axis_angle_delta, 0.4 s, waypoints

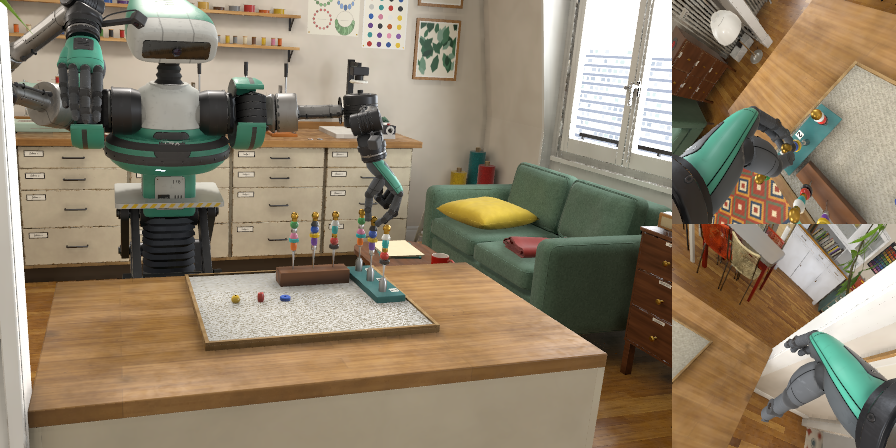R 575 -176 424, 0 0 -100, 100 0 0, 96, tips 15 -12 123, 21 106 124, 4 106 125, -13 107 122, -28 104 102. L 468 430 180, -8 -34 -94, -22 -91 34, 9, tips 15 -34 124, 24 -58 125, 6 -59 125, -9 -40 59, -21 -40 54. Base. Camera 1923 -144 563, -92 30 -25, 30 95 5

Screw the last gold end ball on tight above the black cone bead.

right position: 0.0 0.0 0.0; rotation: 0.23 0.97 0.10 0.1
left position: 0.0 -0.1 0.1; rotation: 0.00 -0.01 -1.00 54.4; gripper: 0.0; thumb: 0.1 -1.4 -0.4; index: -0.1 0.6 -0.2; middle: 0.0 0.8 -0.3; ring: 0.0 -0.1 -0.2; little: 0.0 0.0 -0.1
base: 0.0 0.0 0.0
